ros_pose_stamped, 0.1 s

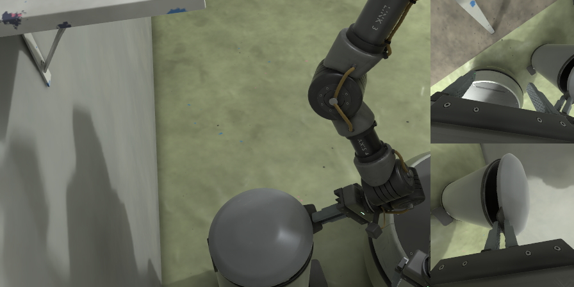R 310 -304 403, 51 -63 -58, 40 -42 81, 11. L 386 -22 506, 0 0 -100, 0 -100 0, 110. Camera 875 -9 1586, -40 -43 -81, -63 77 -9
right_pose: {position: {x: 0.3098, y: -0.3036, z: 0.4033}, orientation: {x: 0.831, y: 0.318, z: 0.144, w: 0.434}}
right_gripper: {position: 0.0107}
left_pose: {position: {x: 0.3863, y: -0.0224, z: 0.5061}, orientation: {x: -1.000, y: 0.000, z: 0.000, w: 0.000}}
left_gripper: {position: 0.1100}

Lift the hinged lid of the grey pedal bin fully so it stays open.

right_pose: {position: {x: 0.3241, y: -0.3170, z: 0.4529}, orientation: {x: 0.837, y: 0.351, z: 0.132, w: 0.398}}
right_gripper: {position: 0.0083}
left_pose: {position: {x: 0.3861, y: -0.0226, z: 0.5062}, orientation: {x: -1.000, y: 0.000, z: 0.000, w: 0.000}}
